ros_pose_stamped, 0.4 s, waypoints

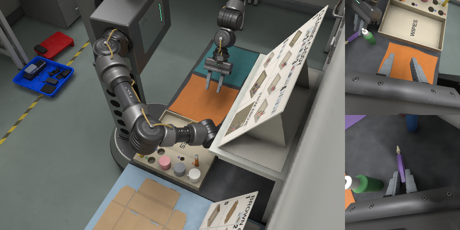R 625 -220 17, 39 56 -73, 82 -57 0, 15. L 439 -105 149, -2 -61 -79, -100 3 0, 40. Base. Camera 735 -1026 1253, -29 53 -80, 92 39 -8
right_pose: {position: {x: 0.6250, y: -0.2197, z: 0.0165}, orientation: {x: -0.825, y: -0.429, z: -0.325, w: 0.172}}
right_gripper: {position: 0.0148}
left_pose: {position: {x: 0.4388, y: -0.1049, z: 0.1494}, orientation: {x: 0.658, y: -0.680, z: 0.224, w: 0.234}}
left_gripper: {position: 0.0398}
base: {forward: 0.0000, left: 0.0000, turn_left: 0.000}

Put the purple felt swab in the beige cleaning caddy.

right_pose: {position: {x: 0.6199, y: -0.2279, z: 0.0321}, orientation: {x: -0.825, y: -0.429, z: -0.326, w: 0.170}}
right_gripper: {position: 0.0098}
left_pose: {position: {x: 0.4389, y: -0.1048, z: 0.1497}, orientation: {x: 0.658, y: -0.680, z: 0.224, w: 0.234}}
